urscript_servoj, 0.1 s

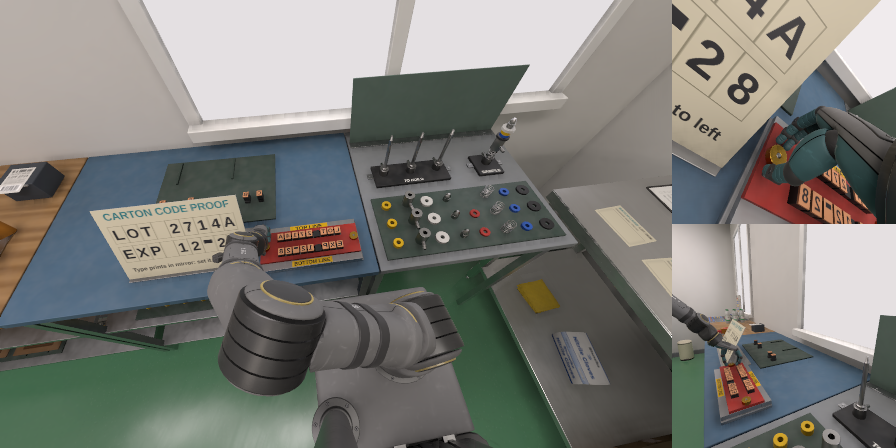R joints -97 46 -48 112 -8 21 79, 380 310 45, 0 0 -100, 99 -15 0, 30, tips 12 17 105, 17 60 106, 4 61 105. Torso joints 587. Base. Head -9 57. Camera 7 149 705, 53 -8 -84, -15 -99 0
servoj([-1.6914, 0.7949, -0.8390, 1.9479, -0.1326, 0.3670, 1.3712])
rq_move(159)
set_thumb([0.012, 0.017, 0.105])
set_index([0.017, 0.060, 0.106])
set_middle([0.004, 0.061, 0.105])
set_torso([0.587])
set_base([0.000, 0.000, 0.0000])
set_head([-0.1488, 1.0023])

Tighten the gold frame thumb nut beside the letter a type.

servoj([-1.6943, 0.8005, -0.8392, 1.9577, -0.1299, 0.3588, 1.3773])
rq_move(174)
set_thumb([0.013, 0.021, 0.105])
set_index([0.017, 0.056, 0.106])
set_middle([0.004, 0.059, 0.106])
